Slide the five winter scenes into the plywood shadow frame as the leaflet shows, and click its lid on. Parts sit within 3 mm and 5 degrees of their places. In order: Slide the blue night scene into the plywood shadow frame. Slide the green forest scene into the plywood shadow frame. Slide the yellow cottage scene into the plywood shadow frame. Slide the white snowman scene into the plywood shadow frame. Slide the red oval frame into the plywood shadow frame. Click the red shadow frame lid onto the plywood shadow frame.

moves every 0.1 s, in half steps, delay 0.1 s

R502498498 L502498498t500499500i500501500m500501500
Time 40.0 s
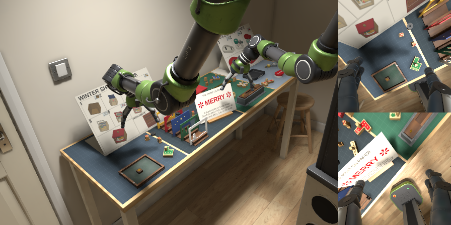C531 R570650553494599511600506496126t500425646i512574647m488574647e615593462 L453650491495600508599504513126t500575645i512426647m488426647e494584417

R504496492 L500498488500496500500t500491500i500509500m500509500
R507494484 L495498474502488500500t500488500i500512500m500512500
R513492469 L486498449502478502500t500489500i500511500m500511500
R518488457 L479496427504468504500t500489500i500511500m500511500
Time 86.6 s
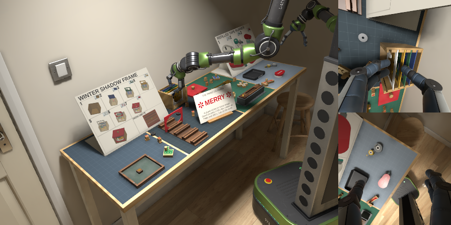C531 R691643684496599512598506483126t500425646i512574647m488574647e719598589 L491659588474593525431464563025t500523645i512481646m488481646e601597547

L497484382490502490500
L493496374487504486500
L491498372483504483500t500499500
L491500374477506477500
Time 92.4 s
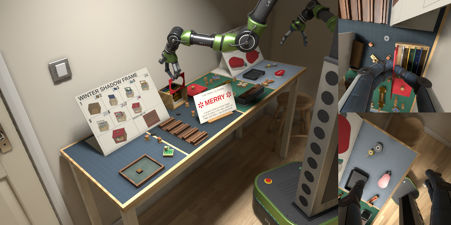C531 R691643684496599512598506483126t500425646i512574647m488574647e719598589 L491645590509599492428512568000t500506645i512492646m488492646e581591555

L502510498
L502504498
hold
hold
hold
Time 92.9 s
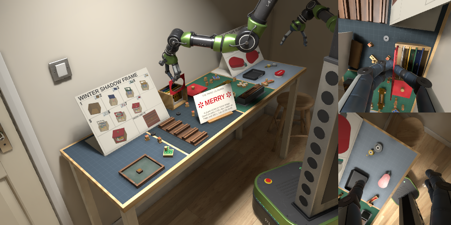C531 R691643684496599512598506483126t500425646i512574647m488574647e719598589 L491647590509599492428512568000t500506645i512492646m488492646e581591555

hold
L504514500502500504500
L504530500506500508500
L508550498517500517500
L508560496525500525500
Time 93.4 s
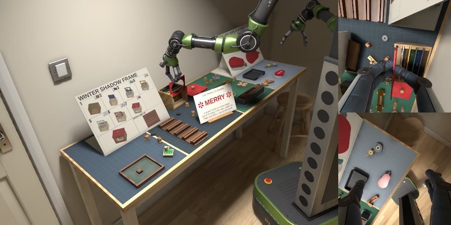C531 R691643684496599512598506483126t500425646i512574647m488574647e719598589 L492650590506600494428509568000t500506645i512492646m488492646e582591555

L510568494529500531500
L508566494531500533500
L508556496531500533500
L506546494529498529500
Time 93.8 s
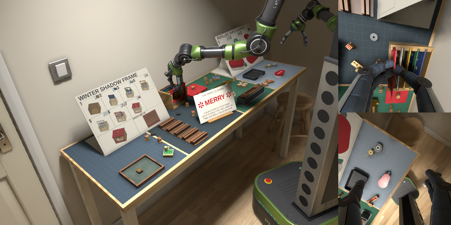C531 R691643684496599512598506483126t500425646i512574647m488574647e719598589 L492662590489599511429485568000t500506645i512492646m488492646e592595550

L504530496521498521500
L502518496511498514500
L502506498
hold
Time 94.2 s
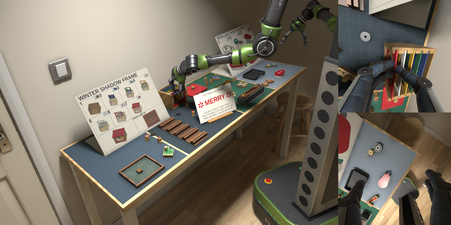C531 R691643684496599512598506483126t500425646i512574647m488574647e719598589 L492667590477595521431469565000t500507645i512492646m488492646e598597547

hold
hold
L502498498504500502500t500488494i500510496m500510496
L502498498504500504500t500496498i500503499m500503499
L504498496506500506500t500501500i500499500m500499500
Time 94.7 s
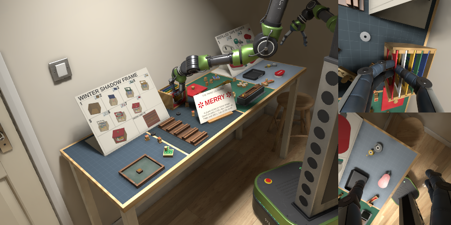C531 R691643684496599512598506483126t500425646i512574647m488574647e719598589 L492667590477595522431468565000t500507646i512492646m488492646e599597547

L504494496t500502500i500498500m500498500
L508476494504500504500t500502500i500496500m500496500
L510456494502502502500t500503499i500495500m500495500
L518442503498508502500t500513499i500488500m500488500
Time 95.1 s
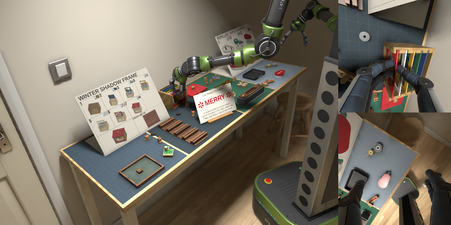C531 R691643684496599512598506483126t500425646i512574647m488574647e719598589 L493666590474594524432465564003t500511646i512490646m488490646e601597547

L527440517494514502500t500523498i500481500m500481500
L534458541488524502500t500519500i500484501m500484501
L540482560484534503500t500510500
L543500574480540505500t500501500
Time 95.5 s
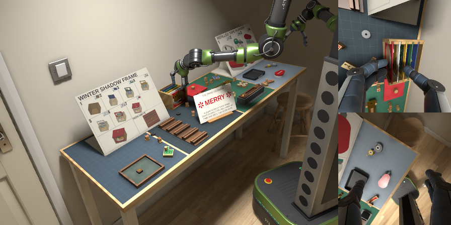C531 R691643684496599512598506483126t500425646i512574647m488574647e719598589 L497657592475594523437466570039t500530645i512474646m488474646e605598546

L541508580480544505500t500499500
L543514582480544505500
L543516582480542503500
L543520580480542505500
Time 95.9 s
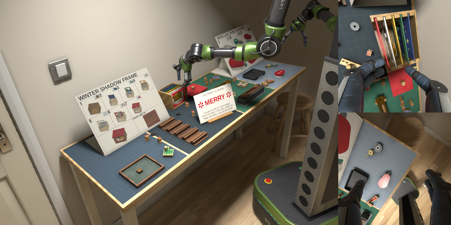C531 R691643684496599512598506483126t500425646i512574647m488574647e719598589 L504658606477596518458474587044t500531645i512470647m488470647e603598549

L543522580480542505500
L543530580480544505500
L543532580482544503500
L541536574482542503500
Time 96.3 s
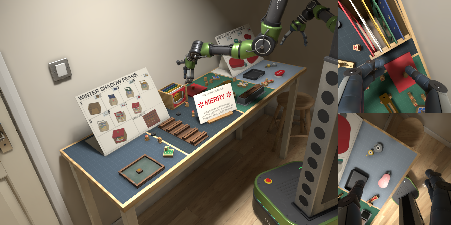C531 R691643684496599512598506483126t500425646i512574647m488574647e719598589 L511662620478597511482485597044t500531645i512470647m488470647e600597553

L537538567482540503500
L532542559484536503500
L528544551486528503500
L521544537492518502500
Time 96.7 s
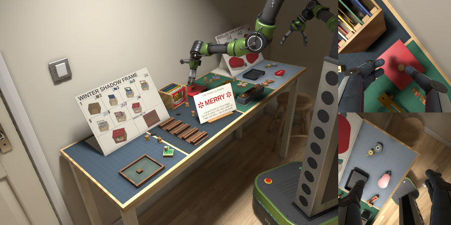C531 R691643684496599512598506483126t500425646i512574647m488574647e719598589 L517669632478597505507496600044t500531645i512470647m488470647e595594560

L515540523
L508526510
L504512502
hold
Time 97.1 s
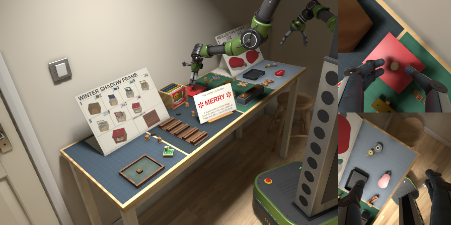C531 R691643684496599512598506483126t500425646i512574647m488574647e719598589 L520677638478597503515500599044t500531645i512470647m488470647e591592565

hold
hold
L502508498t500496501i500506500m500506500
L504518498
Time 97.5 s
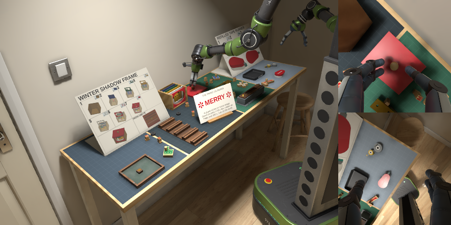C531 R691643684496599512598506483126t500425646i512574647m488574647e719598589 L520677638478597503515500599044t500531645i512470647m488470647e591592565

L504526496t500495500m500506500
L504528496t500498499i500501499m500502499
L502524498t500493498i500505499m500505499
L502518498t500497500i500502500m500501500
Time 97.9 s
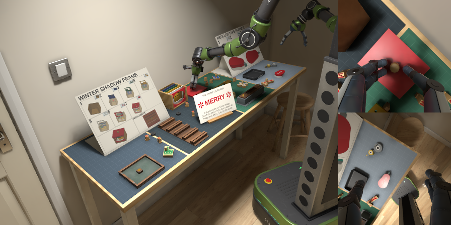C531 R691643684496599512598506483126t500425646i512574647m488574647e719598589 L520682638478597503514500599033t500526645i512476646m488477646e590592566

Lt500495499i500504499m500504499
Lt500501501i500499501m500499501
Lm500499500
hold
hold
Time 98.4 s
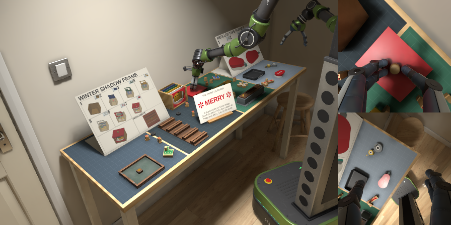C531 R691643684496599512598506483126t500425646i512574647m488574647e719598589 L520684638478597503514500599029t500524646i512477647m488478646e589591567

Lt500496500i500505500m500504500
Lt500495500i500506500
Lt500495500i500506500
Lt500495500i500506499m500504500
Lt500495500i500506500m500504501
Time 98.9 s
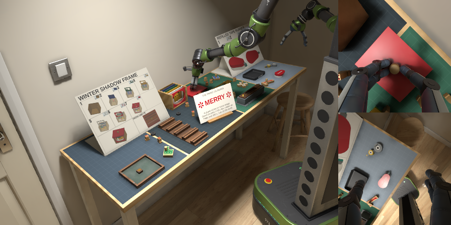C531 R691643684496599512598506483126t500425646i512574647m488574647e719598589 L520684638478597503514500599020t500519646i512483647m488482646e589591567

Lt500494500i500506500m500504500
Lt500500499i500501500m500505500
Lt500498499i500502499m500502499
Lt500489495i500509496m500507497
Lt500479491i500515493m500513494
Lt500474487i500520491m500518492
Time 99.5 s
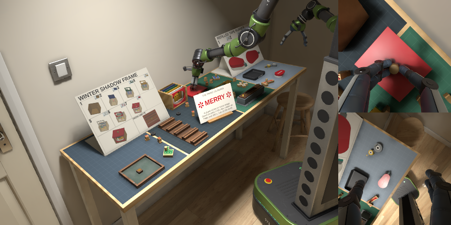C531 R691643684496599512598506483126t500425646i512574647m488574647e719598589 L520684637478597503514500599014t500516646i512487647m488485647e589591567

L502496498t500481492i500515494m500514495
L502490498t500484493i500514495m500513496
L500476498500500500500m500513495
L500458498498500500500
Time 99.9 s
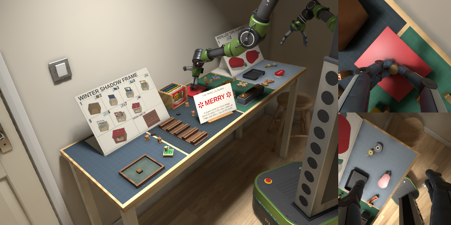C531 R691643684496599512598506483126t500425646i512574647m488574647e719598589 L521683638478597503514500599011t500514645i512487646m488485646e589591567

L496430496496500500500
L494408490494498498500
L479394479494498498500
L467394463494498498500t500481492i500516493m500515494
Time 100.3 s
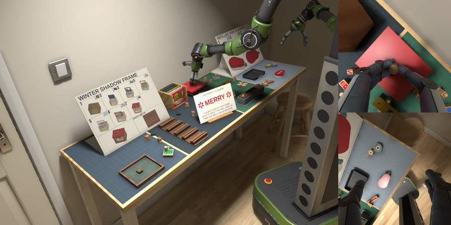C531 R691643684496599512598506483126t500425646i512574647m488574647e719598589 L520673637478598502514502599011t500514645i512487647m488485646e592593564

L446410446494496498500t500479490i500518492m500517493
L431430433496494498500t500477489i500519491m500519492
L421456421498494500500
L417474417500494500500t500480491i500518492m500517493
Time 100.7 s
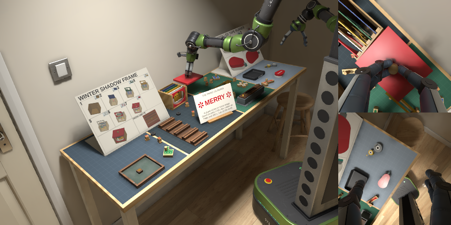C531 R691643684496599512598506483126t500425646i512574647m488574647e719598589 L512657629479598498512505599011t500514645i512487647m488485646e591593562

L419490417t500485493i500514494m500514494
L425496423498496500500
L442498440
L460500458
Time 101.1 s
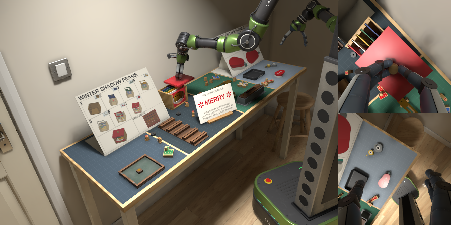C531 R691643684496599512598506483126t500425646i512574647m488574647e719598589 L497654615479598498509504599011t500514645i512488647m488485646e584591560

L479498477500498500500
hold
hold
hold
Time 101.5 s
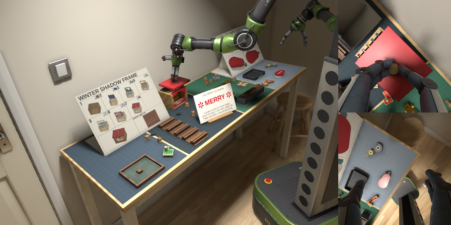C531 R691643684496599512598506483126t500425646i512574647m488574647e719598589 L492655610479598497508505600011t500514645i512488647m488485646e581590559

L494504488496500500500
L485510477492500500500
L479512469490498500500
L481512471492498500500
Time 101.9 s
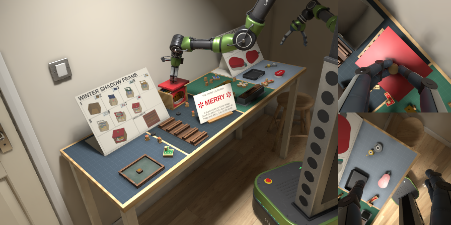C531 R691643684496599512598506483126t500425646i512574647m488574647e719598589 L490656607479598494508508599011t500514645i512488647m488485646e580590559

L487512480
L496512488
L500508490498500500500
L504506488500500500500
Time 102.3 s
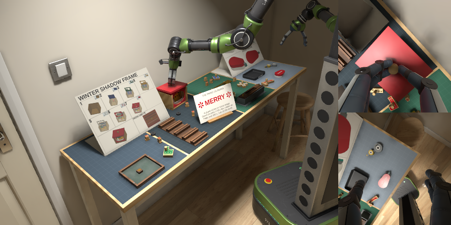C531 R691643684496599512598506483126t500425646i512574647m488574647e719598589 L488658604480598491507510599011t500514645i512488647m488485646e577588559

L504506488506500500500
L504508490512500502500
L502508494512500502500
L502506498508500502500
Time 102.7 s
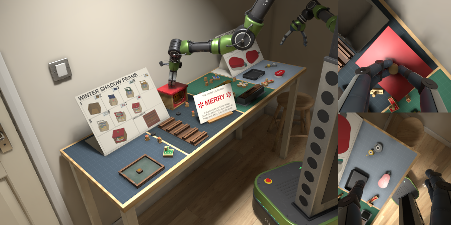C531 R691643684496599512598506483126t500425646i512574647m488574647e719598589 L488660603480598495507507600011t500514645i512488647m488485646e578589558

L502504502t500484494
hold
hold
hold
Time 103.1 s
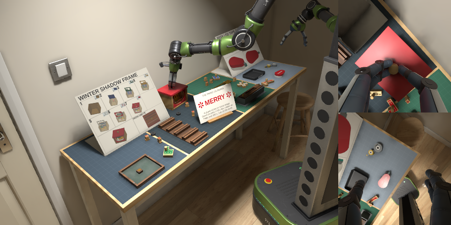C531 R691643684496599512598506483126t500425646i512574647m488574647e719598589 L488661603479598497507504600011t500514645i512488647m488485646e578589557

L502504498
L502512498
L502518498
L504524498t500482492i500516493m500516494
L504526498t500480491i500518492m500517493
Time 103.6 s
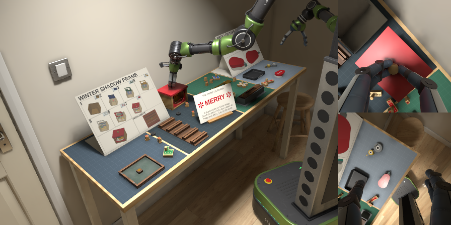C531 R691643684496599512598506483126t500425646i512574647m488574647e719598589 L488662603479598498507504600011t500514645i512488646m488485646e578589557

L504528498t500478489i500519491m500519492
Lt500477489
L504528498m500519493
Lt500478489i500519492
